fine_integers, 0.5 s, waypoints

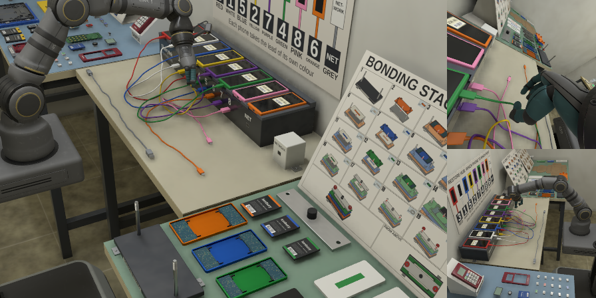R 522 -68 112, 15 -7 -99, -44 -90 0, 10, tips 14 23 90, 14 56 91, 6 36 62. Base. Camera -89 -1355 802, 41 74 -54, 88 -47 2
52204,-6825,11214,30135,-6948,2538,1046,1445,2276,9019,1444,5554,9128,562,3608,6196,0,0,0

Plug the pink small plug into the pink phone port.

52215,-6822,11201,30141,-6929,2519,1051,1440,2270,9012,1433,5540,9129,562,3612,6211,4349,2983,-2
